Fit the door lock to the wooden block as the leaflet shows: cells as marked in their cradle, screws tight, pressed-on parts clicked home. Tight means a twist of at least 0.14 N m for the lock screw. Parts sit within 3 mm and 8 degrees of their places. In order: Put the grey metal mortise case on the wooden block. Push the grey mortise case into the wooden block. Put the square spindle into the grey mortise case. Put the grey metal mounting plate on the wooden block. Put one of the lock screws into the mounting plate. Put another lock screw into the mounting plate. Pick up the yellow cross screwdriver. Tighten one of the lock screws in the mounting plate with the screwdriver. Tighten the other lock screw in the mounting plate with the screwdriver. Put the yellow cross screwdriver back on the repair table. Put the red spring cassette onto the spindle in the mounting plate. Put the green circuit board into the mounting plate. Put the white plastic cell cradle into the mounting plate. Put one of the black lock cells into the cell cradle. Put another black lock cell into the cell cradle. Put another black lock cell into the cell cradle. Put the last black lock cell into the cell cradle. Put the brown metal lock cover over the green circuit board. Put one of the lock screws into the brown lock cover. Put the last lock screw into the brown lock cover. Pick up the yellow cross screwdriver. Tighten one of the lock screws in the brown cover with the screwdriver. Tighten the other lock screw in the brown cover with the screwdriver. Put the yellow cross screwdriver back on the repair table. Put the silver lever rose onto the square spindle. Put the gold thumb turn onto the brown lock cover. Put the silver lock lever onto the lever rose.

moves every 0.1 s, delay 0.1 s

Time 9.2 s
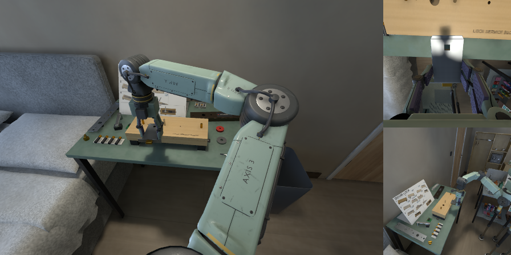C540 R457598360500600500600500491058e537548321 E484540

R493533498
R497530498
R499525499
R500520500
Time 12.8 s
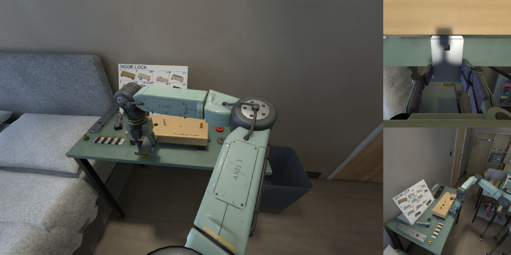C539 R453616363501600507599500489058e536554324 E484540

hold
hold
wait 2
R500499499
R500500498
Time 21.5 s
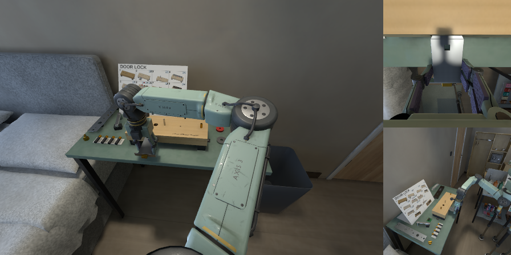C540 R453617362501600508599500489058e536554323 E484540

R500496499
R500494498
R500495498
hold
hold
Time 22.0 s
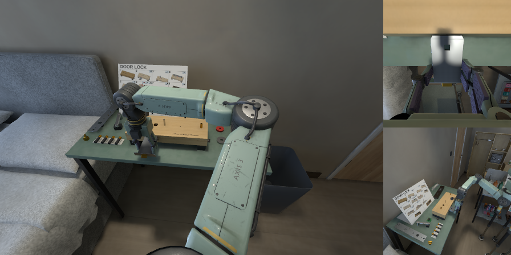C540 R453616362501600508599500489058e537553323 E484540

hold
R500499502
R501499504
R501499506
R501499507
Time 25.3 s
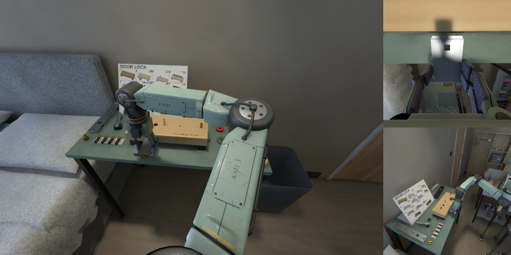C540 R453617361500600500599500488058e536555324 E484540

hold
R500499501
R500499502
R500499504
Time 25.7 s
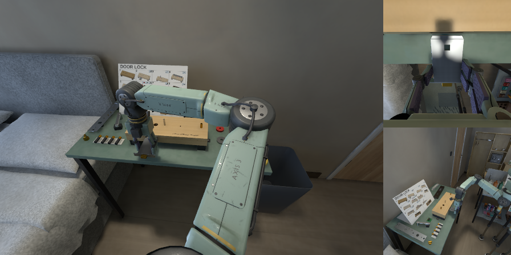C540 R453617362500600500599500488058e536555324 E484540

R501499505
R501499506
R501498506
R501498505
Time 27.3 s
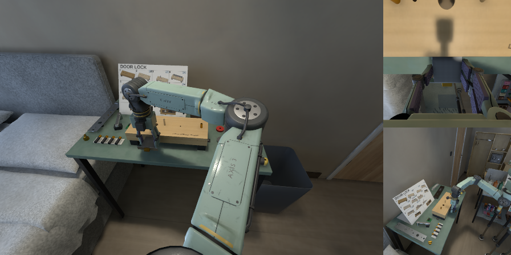C540 R454617371500600501599500489058e533556326 E484540

R501499505
R501499503
hold
hold
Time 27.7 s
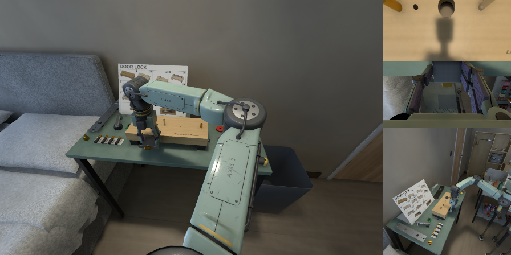C540 R454617373500600501599500489058e532556326 E484540

hold
R500499500500500500512
hold
hold
hold
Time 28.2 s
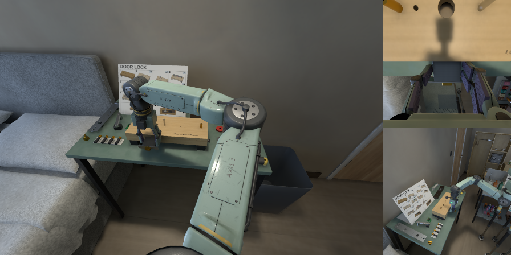C540 R454616373500600501599500489070e532556326 E484540

hold
hold
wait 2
R500493500
R499484498
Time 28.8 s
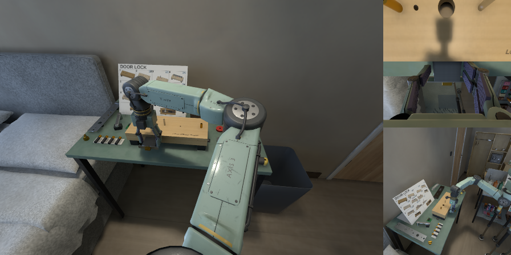C540 R454615373500600501599500489070e532556326 E484540

R496474488
R493471476500500500460
R488481465500500500460
R487499462499500500460
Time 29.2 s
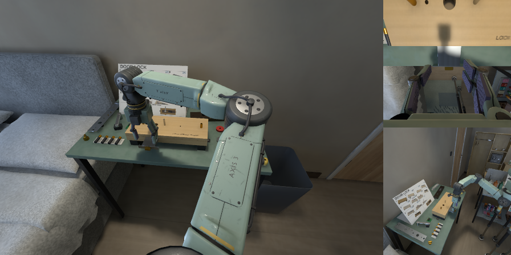C540 R450605361500600501599500489059e533549324 E484540

R490516472499500500460
R495525486499500500465
R498524494
R499519498
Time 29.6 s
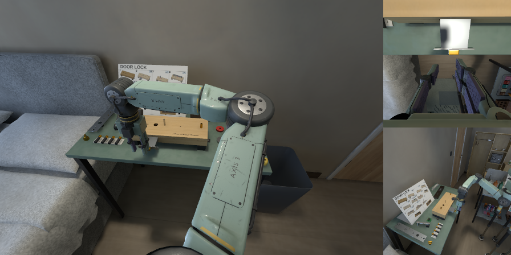C540 R448614355500600500599500489028e533552324 E484540

R500510499
R500503500
hold
hold
R501500506
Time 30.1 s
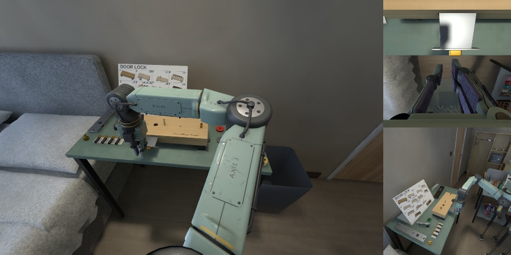C540 R448616355500600500599500489020e534553325 E484540

R501500512
R501500515
R502500517
R502501517
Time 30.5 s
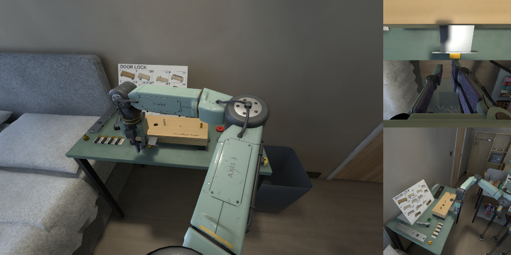C540 R449616361500600500599500489020e532554326 E484540

R502501515
R502500514
R502500512
R501500511
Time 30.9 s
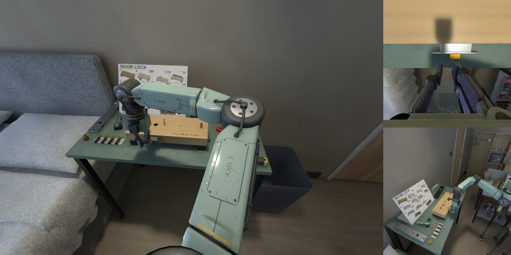C540 R450616367500600500599500489020e531555327 E484540

R501500510
R501500508
R501500506
hold
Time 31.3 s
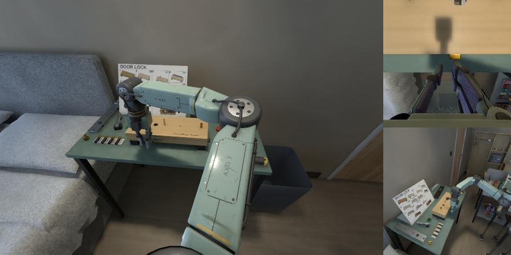C540 R450616370500600499599500489020e530555327 E484540

hold
R500493498
R499486494
R499480493
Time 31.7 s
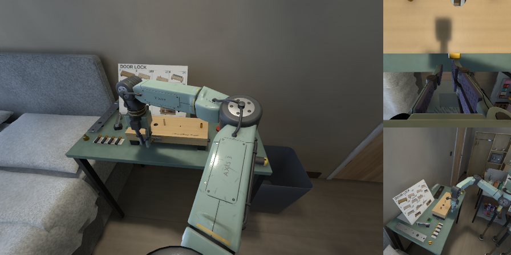C540 R450612368500600500599500489020e530553326 E484540

R500479497
R500486500
hold
hold
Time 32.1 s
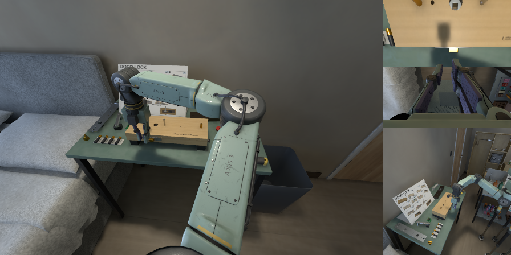C540 R450607368500600500599500489020e530551326 E484540

hold
R500494500
R500485500
R500474500
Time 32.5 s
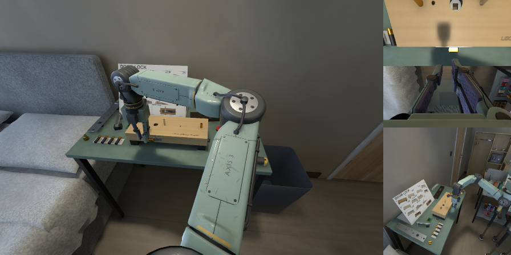C540 R450605368500600500599500489020e529549325 E484540

R500468500e497489497
R500473500
R500482500
R500491500
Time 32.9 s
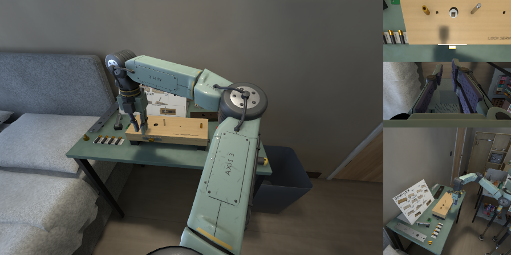C540 R450593368500600500599500489020e528545324 E484540

hold
hold
hold
B504503494
B512508484
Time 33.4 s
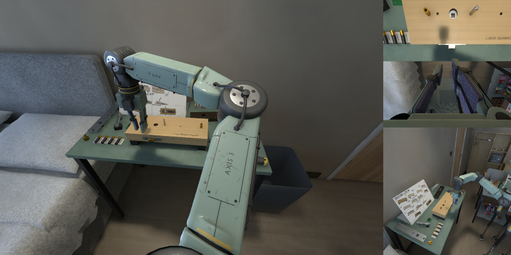C539 R450593368500600500599500489020e528545324 E484540

B521514472
B530519461
B537524452
B543528444
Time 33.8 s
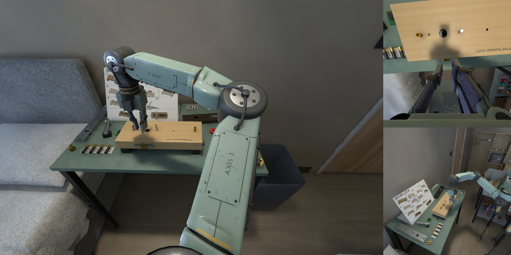C540 R450593368500600500599500489020e527545323 E484540

B548530437
B553533430
B555534428
B558535425
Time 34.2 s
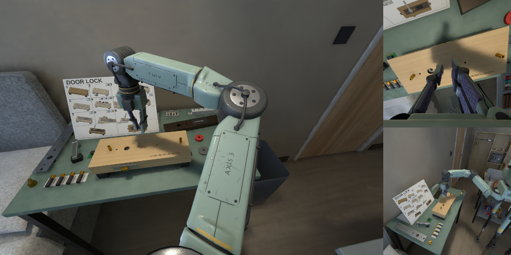C539 R450593368500600500599500489020e527545322 E484540

B558535425
B557534426
B554533429
B549530435
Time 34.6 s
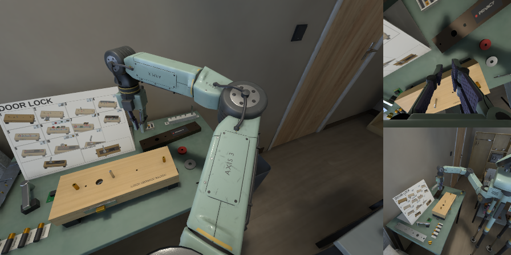C540 R450593368500600500599500489020e528545324 E484540

B545528441
B538524451
B531520458
B523516468
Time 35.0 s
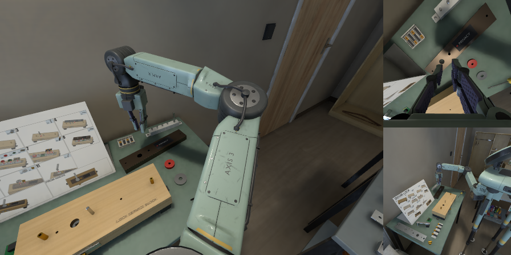C540 R450593368500600500599500489020e528545324 E484540

B514510480
B506504492
hold
hold
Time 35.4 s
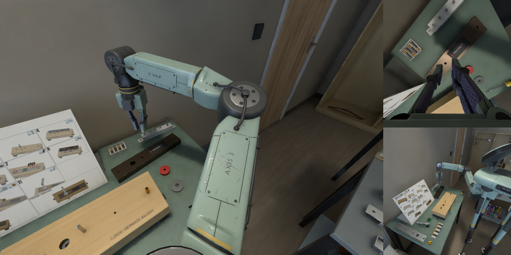C540 R450593368500600500599500489020e528545324 E484540

B500500499 E507501
E529507
E561514
E592521
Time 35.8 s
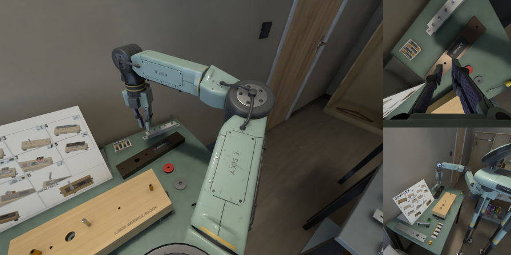C541 R464592373500600500598500479020e537544321 E490541

E610525
E609524
E590520
E557513
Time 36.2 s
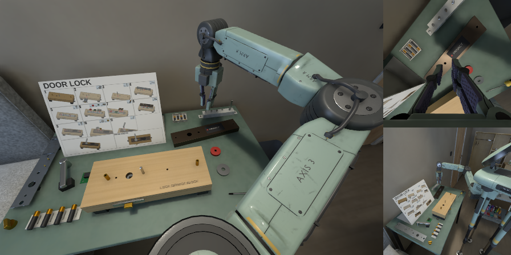C547 R536590374500600500576500435020e576542294 E518547

hold
hold
hold
hold
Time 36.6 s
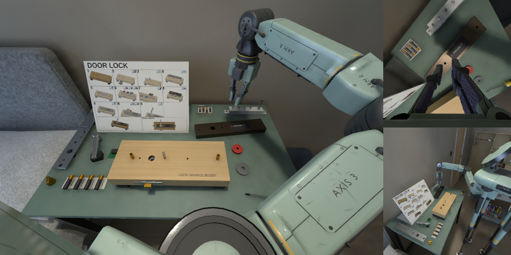C548 R545590372500600500572500430020e580542290 E522548

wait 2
R506500504500504500516
R514501510500509500500
R526502518500516500500
R537502526500522500500
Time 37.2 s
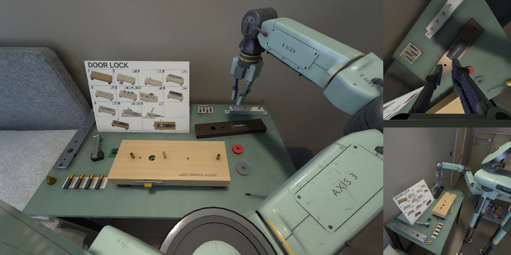C548 R549590375500600500565500424026e579542291 E522548

R545502531500527500500
R547503533500529500500
R546503532501529500500
R544504530501527499500
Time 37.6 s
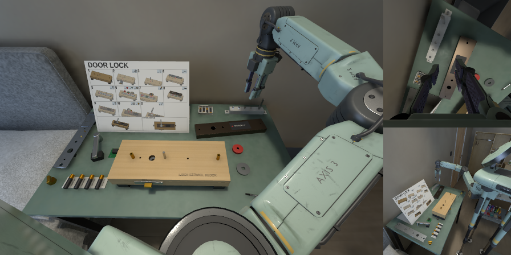C548 R568591388499600499530500405036e573545301 E522548

R538508526501523499500
R530512521501518499500
R518515513501511499500
R507515505
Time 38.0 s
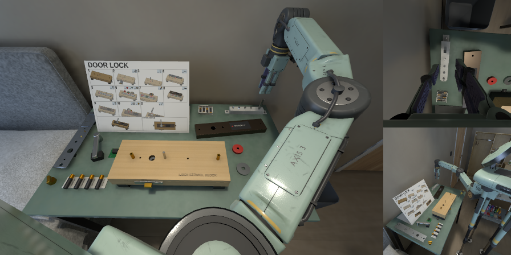C548 R583596399498600500498500400036e566551312 E522548

R501510501
hold
hold
hold
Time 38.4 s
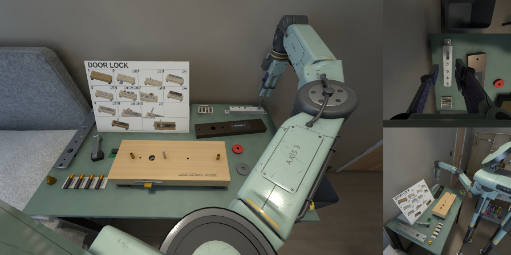C548 R584599399499600501497501400036e567552311 E522548

hold
hold
hold
R499500501
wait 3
R503507499500501499488
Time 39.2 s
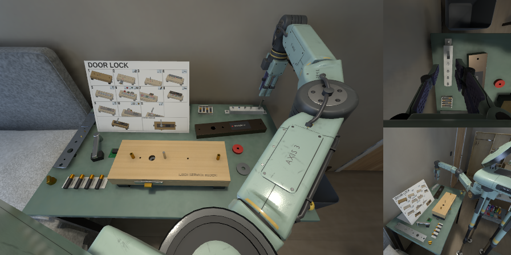C548 R583598399499600501498501400036e567552311 E522548

R506515498
R505523498499500500500
R503526499
R501524500
